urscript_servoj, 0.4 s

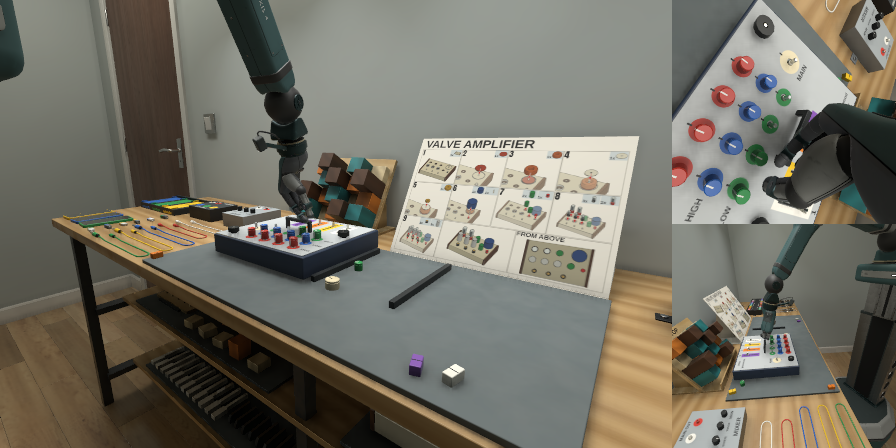R joints 14 65 82 18 -64, 621 -161 104, -17 -52 -84, 65 58 -49, 6, tips 15 32 124, 16 62 125, 6 43 74. Torso joints 818. Base. Camera -104 -406 266, 94 23 -23, 24 -97 -1
servoj([0.2386, 1.1274, 1.4295, 0.3202, -1.1231])
rq_move(240)
set_thumb([0.015, 0.032, 0.124])
set_index([0.016, 0.062, 0.125])
set_middle([0.006, 0.043, 0.074])
set_torso([0.818])
set_base([0.000, 0.000, 0.0000])

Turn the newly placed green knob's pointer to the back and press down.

servoj([0.2720, 1.0662, 1.6709, -0.1339, -0.4643])
rq_move(255)
set_thumb([0.015, 0.036, 0.124])
set_index([0.016, 0.054, 0.126])
set_base([0.000, 0.000, 0.0003])
